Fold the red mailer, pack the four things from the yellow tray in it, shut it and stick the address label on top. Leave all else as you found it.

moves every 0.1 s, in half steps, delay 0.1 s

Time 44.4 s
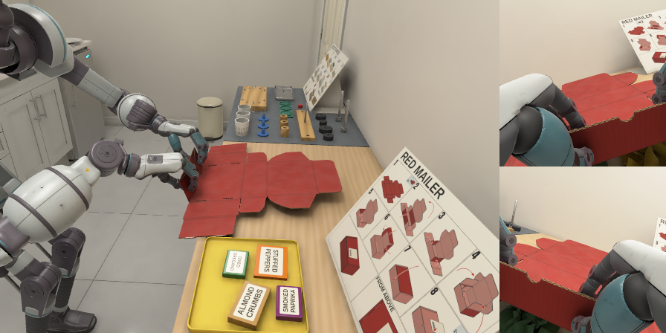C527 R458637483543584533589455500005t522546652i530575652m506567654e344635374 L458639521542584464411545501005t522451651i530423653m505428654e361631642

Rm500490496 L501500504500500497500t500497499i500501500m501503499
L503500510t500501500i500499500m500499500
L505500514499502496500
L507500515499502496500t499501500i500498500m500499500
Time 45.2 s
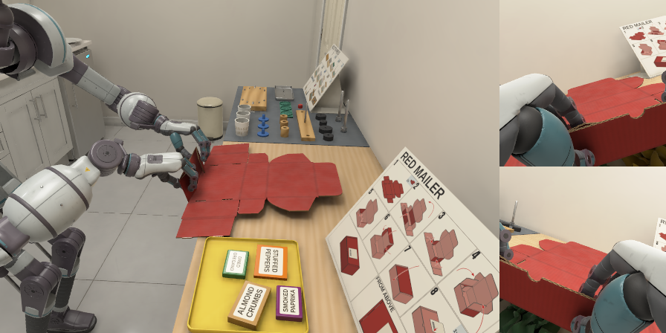C527 R457637483543584534589455500004t522546652i530574652m506566655e344635374 L459639525545581464413550503013t522455652i530420653m506425655e358629646

L504498515499502496500t499520501i500481501m500487500
L505498519t500512501i500483500
L508498530500500497500t500504501i500494501e489476526
L507496542i500502501
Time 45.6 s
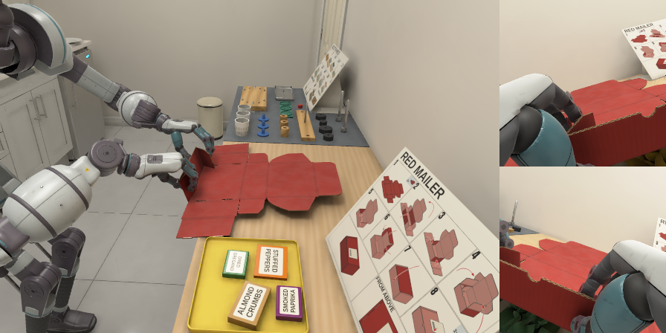C527 R457637483543584534589455500004t522546652i530574652m506566655e344635374 L461638529547580463414552503049t521474653i530399654m505411655e356627648

L504490555t500499500
L503482563500502500500i500504500
Rt499510497i500498500m501490495 L507474562504508499500i500503500
L510472555508518501500i500503500
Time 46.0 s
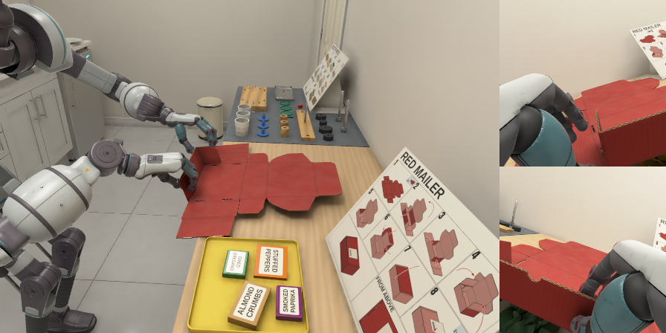C527 R457637483543584534589455500004t522546652i530574652m506566655e344635374 L462635541547580463415552505046t521473653i530403655m505411655e351617658

L518476539515530503500i500503500e511404547
L524484522521540504500i500503500e524418532
L527488512521542504500i500503500e533430520
L526488511518540504500i500503500e535440513
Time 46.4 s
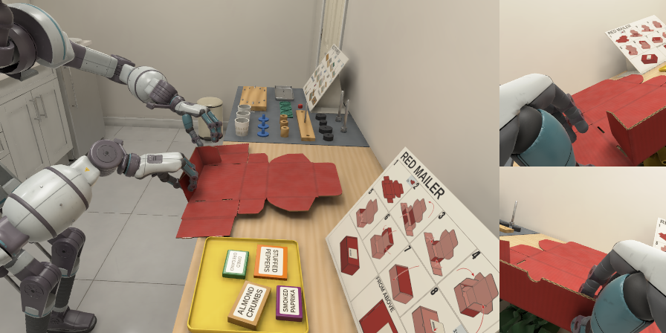C527 R457637483543584533589455500004t522546652i530573652m506565655e344635374 L465631548537586464418548531044t521473653i530407655m505411655e353598667

L523488510515536503500i500503500e535452506
L523490510515534503500i500503500e537458502
L524490509515536503500e542458498
L526490508517538502500e545468490
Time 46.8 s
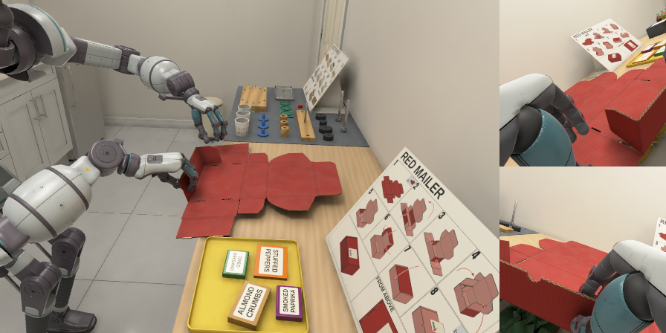C527 R457637483543584533589455500004t522546652i530573652m506565655e344635374 L470629551526591467429541557042t521473653i530410655m505411655e360588669

L528490507517540502500
L535490506513542500500
L546490505510546497500
L560492502503548490500
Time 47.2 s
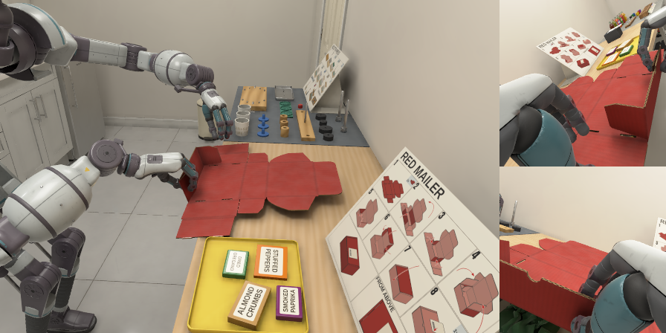C527 R457637483543584533589455500004t522546652i530573652m506566655e344635374 L476627553516594471450534580042t521473653i530411655m505411655e370584666

L570492499495550486500
L579496498487548483500
L589496495480546480500
L592500495474544479500e587550403
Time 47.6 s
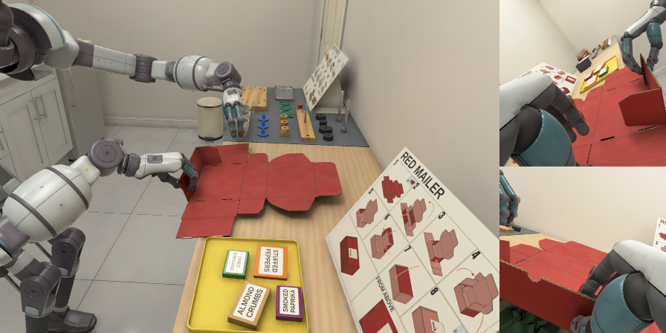C527 R457637483543584533589455500004t522546652i530573652m506565655e344635374 L492625553515590459486543589042t521473653i530411655m506411655e384594654

Ri500497499m501489495 L589502495474542479500e594532395
L562504495483528485500
L526502495495512494500
hold
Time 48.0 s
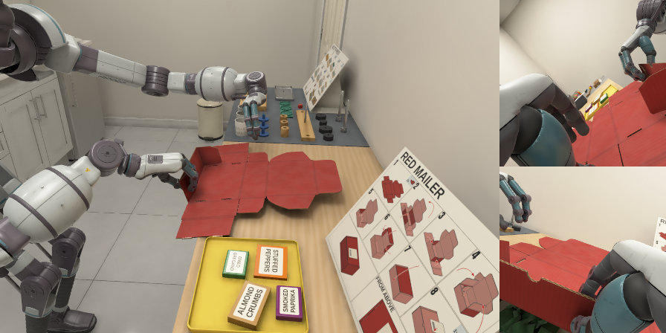C527 R458637483543584533589455500004t522545652i530573652m507565655e344635374 L507625552513580441515557581042t521473653i530411655m505411655e402602634

hold
hold
hold
hold
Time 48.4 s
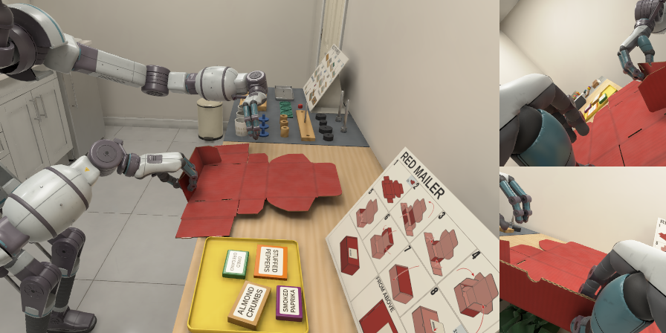C527 R457637483543584534589455500004t522545652i530573652m507565655e344635374 L507625552513580442515556581042t521473653i530411655m505411655e402601633

L502504499
hold
hold
hold
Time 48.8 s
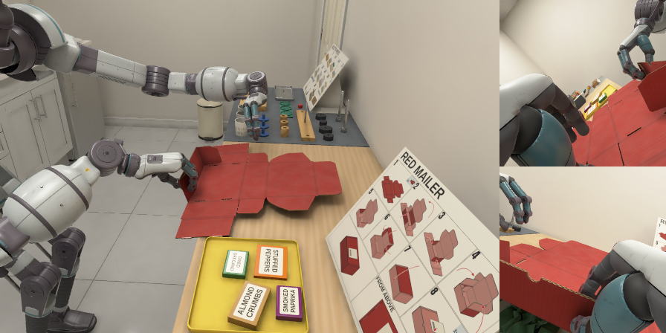C527 R457637483543584534589455500004t522545652i530573652m507565655e344635374 L507625551513580442515556581042t521473653i530411655m505411655e403602633

R498504501500500497500
R496506501500500493500
R496508501500500490500
R497506502500500490500
R498506501
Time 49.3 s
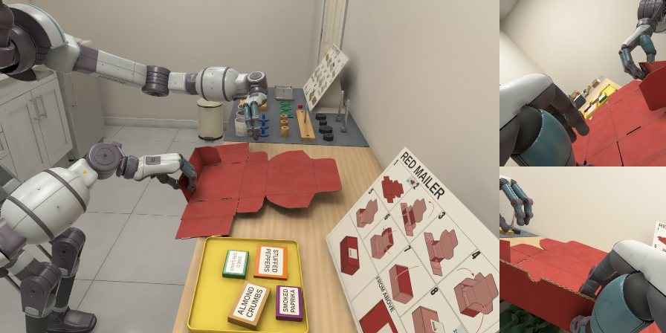C527 R457638483546582533587451500004t522545652i530573652m507565655e341636375 L507625552513580442515556581042t521473653i530411655m505411655e403602633

hold
hold
L509536486500504500500
L515566471499506498500
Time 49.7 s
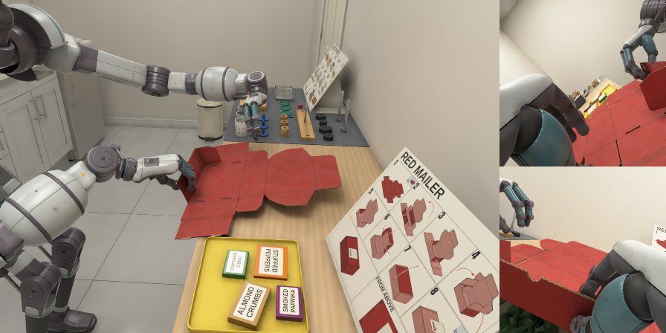C527 R457638483548581533586449501004t522545652i530573652m507565655e340637375 L507625552513580442515556581042t521473653i530411655m505411655e403602633

L514568459499506498500
L510546457502504499500
L500520454e511504479
L496502455e506500491
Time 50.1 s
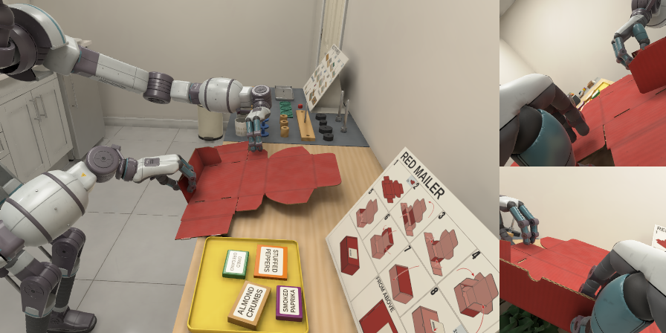C527 R457639483548581533586449501004t522545652i530573652m507565655e340637375 L510637544511580441519557580042t521473653i530411655m505411655e407607623

L494482469e502496499
L492474483e499494506
Rt498509498i500499500 L494462492e499490511
Rt498508498 L492466496e500490513
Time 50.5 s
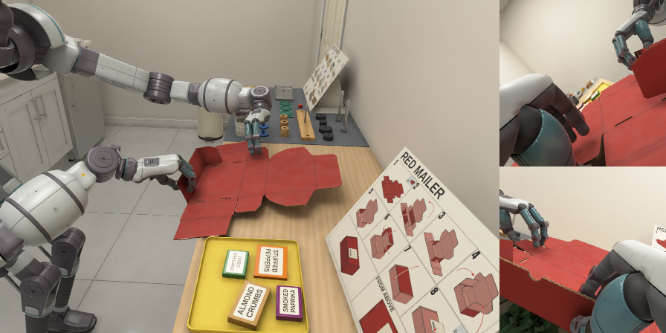C527 R457638483548581533586449501004t522545652i530573652m507564655e339637375 L509635537511580441519556581042t521473653i530411655m505411655e407606623

Rt498507498i500501500m500491495 L496476498
Rt499509497i500499500m500490495
Rt498507498i500501500m500491495
Rt498508498i500499500
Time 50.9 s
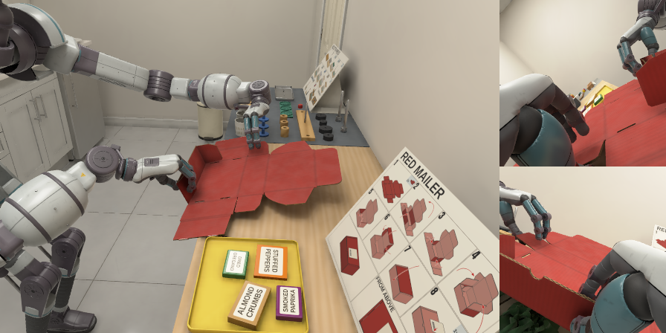C527 R457638483548581533586449501004t522545653i530574653m507564655e339637375 L508630536511580442519556581042t521474653i530411655m505411655e407604624

Rt499509497i500498499
Rt499511496i500497499m500490494 Lt501500501
Rt499512496i500497499 L498498501
Ri500496499m500489494 L498496501t501499500
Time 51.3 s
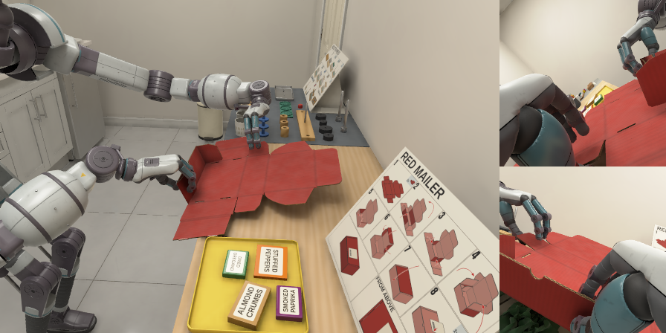C527 R457638483548581533586449501004t522545652i530573652m506564654e339637375 L508630536511580441519556580043t521474654i530411655m505411655e407604624

hold
hold
Rt499509498i500499500m502490495
Rt499507498i499500500m502491495
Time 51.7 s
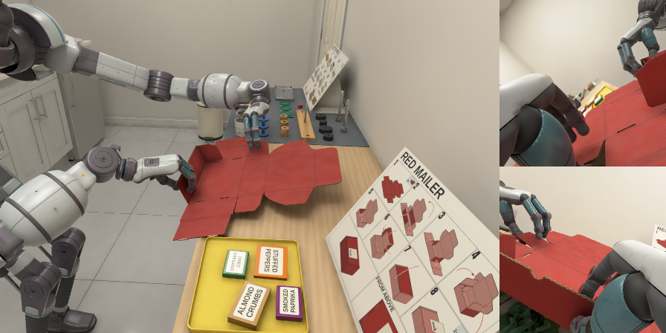C527 R457638483548581533586449501003t522545652i530573652m505564654e339637375 L508629536511580441519556580042t522473653i530411655m505411655e407604625

Rt499510497i500498499m502490495 Li500505500m500504500
Rt499512497i500497499 Li500506500m500505500
Rt499513496 Li500506500m500505500
Ri500497499m500489494 Li500506500m500505500
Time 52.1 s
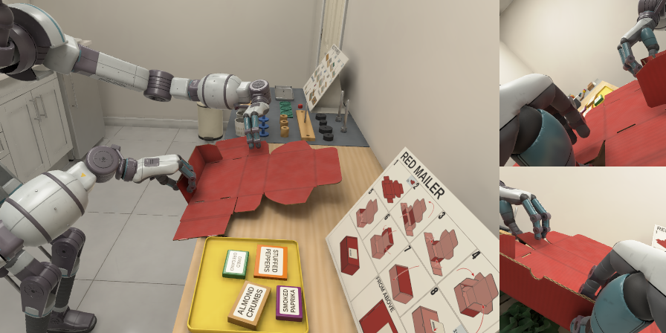C527 R457639483548581533586449501004t522545653i530573652m507564655e339637375 L508629536511580441519556580038t522473653i530416655m506415655e407604625

Rt498510496i500498499 Li500506500m500505500
Rt498512496i500497499 Li500506500m500505500
Li500507500m500505500
Li500507500m500505500
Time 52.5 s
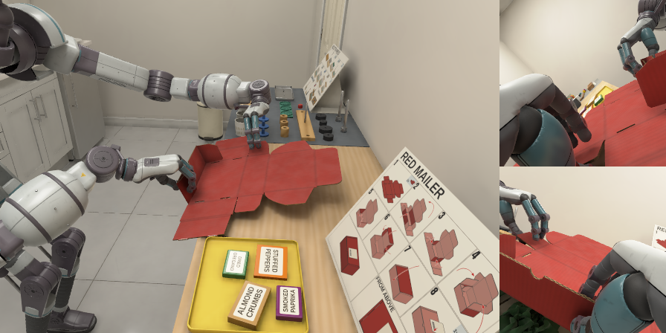C527 R457638483548581533586449501003t522545653i530573652m506564655e339637375 L508629536511580441519556580032t522473653i530423655m506420655e407604625

Li500507500m500505500
Li500507500m500506500
Li500507500m500506500
Li500506499m500506500
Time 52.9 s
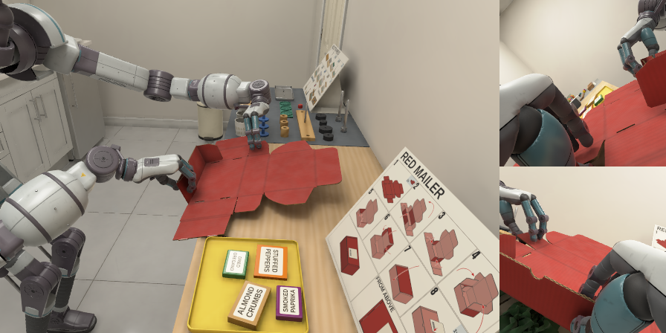C527 R457638483548581533586449501003t522545653i530573652m506564655e339637375 L508629536511580441519556580024t522473653i530431655m506427655e407604625

Lm500506500
Lm500506500
Lt500491499i500504499m500501499
Lt501483497i500509497m501502498
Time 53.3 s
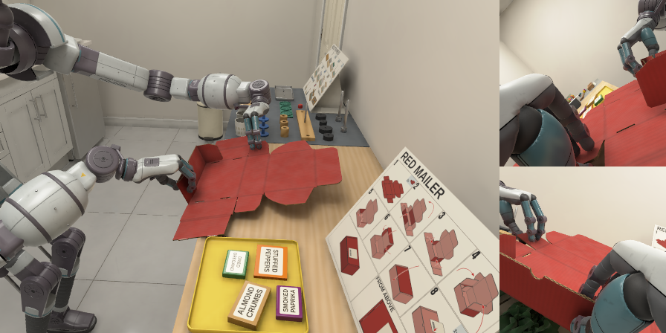C527 R457638483548581533586449501003t522545653i530573652m506564655e339637375 L508629537511580441519556580018t522473653i530436654m506434655e407604625

Lt502475494i499514494m501504496
Lt502477494i499514494
Lt501482495i499516493m500506498
Li500518493m500505499
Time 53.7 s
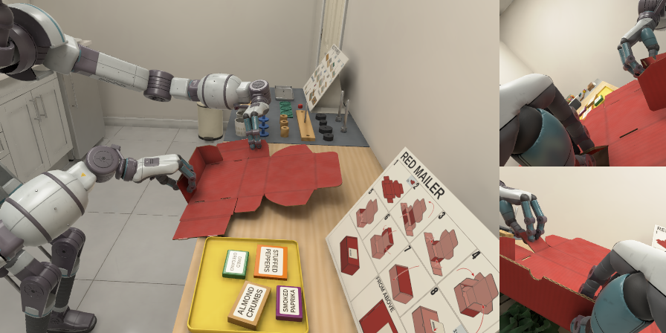C527 R457638483548581533586449501003t522545653i530573652m506564655e339637375 L508629536511580441519556580001t522460651i529440654m506437651e407604625

Lt501484495i499519492m500505499
Lt501482495m500506499
Lt502480494
hold
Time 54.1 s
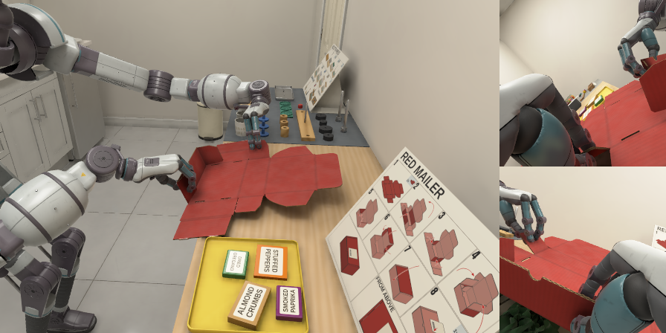C527 R457638483548581533586449501003t522545653i530573652m506564655e339637375 L508629536511580441519557580000t522461652i530442653m506440652e407604625

hold
R499500496500502500500t499507498i500498499m500493496
R500500493502504499500t500501500i500499500m500499500
R500498493502506499500t500499500i500501500m500501500
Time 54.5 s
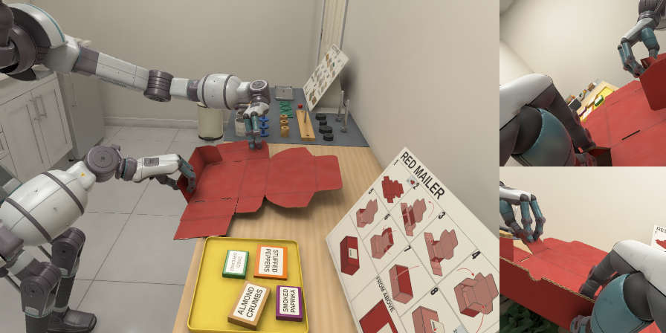C527 R457638483549581533586448500004t522545653i530573652m506565655e339637375 L508629536511580441519557580000t522461652i531442653m506441653e407605625

R498498491502506499500e496502501 L501500502t501480494i498516492m501504497
R498498491500506497500t499499499i500502500m500500499
R500498493i500502500m500501499
R499496496500504500500t499496499i500504500m500504499 L500498500500500497500
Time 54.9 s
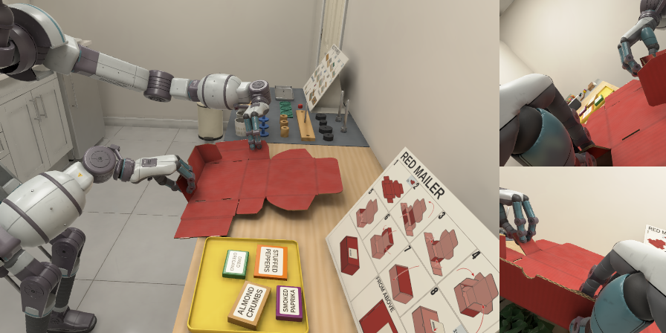C527 R457638481551580532585447496007t523543653i530575653m506566655e338638375 L508630536511580441519557580000t522460652i529441654m507441652e407605625

R500496493500504500500t499491500i500510501m501511499 L498498501
R498498491502504499500t499487501i500517502m500513500 L497498502500500493500
R499498486500504497500t499488501i500521501m500513500 L496494501499500488500
R499496473t500491501i500514501m500514501 L494492499500500487500
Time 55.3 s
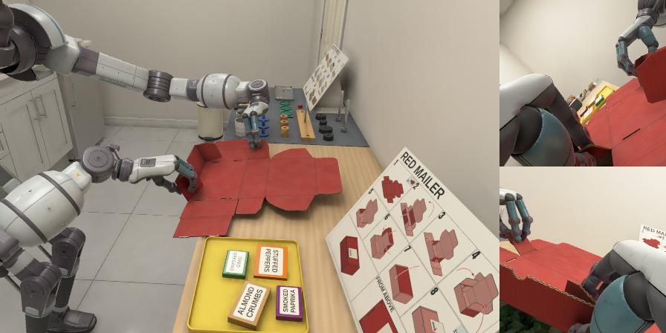C527 R456637479552579531584447493030t521533653i530588654m506578654e336638376 L508629537514579441521556580000t522460652i529441654m507441652e406605625

R498494458500502500500t500496500i500505500 L496492501500500487500
R496488445i500499500m500506500 L496494501497500487500
R494482436500498500500i500497500e477438440 L494494499497500487500
R497474437496492501500i500497500e487412424 L494494499500500487500t501482494m500505497
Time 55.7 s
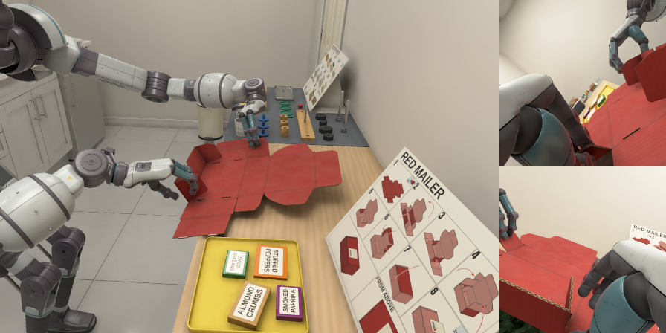C527 R456635469553579530584447493046t521527653i530597654m506589655e332633370 L507627537522577440526555580000t522460652i529441654m507441652e404606628

R503472442491482504500i500497500e502390420 L497492500500500487500
R514476456485468507500i500497500e520384427 L498494501499500488500
R525484471480458507500i500497500e535394443 L497496502499500488500
R529488478479456509500i500497500e541410461 L497498502499500488500
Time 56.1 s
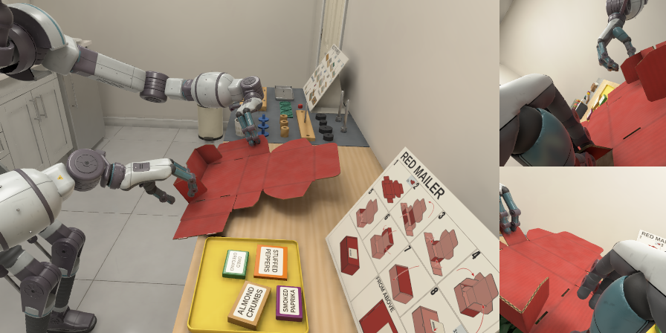C527 R457630459545583531585449513044t521527653i530593654m506589654e332612354 L506626536529575440531552579000t522460652i529441654m506441652e401607630

R528486481480456507500i500497500e541424474 L498494501499500488500
R527486482483458508500i500497500e542440483 L497494500500500490500
R525488483483460508500e544454492 L497496500498500491500
R526490485482460506500e547466499 L497496500498500491500
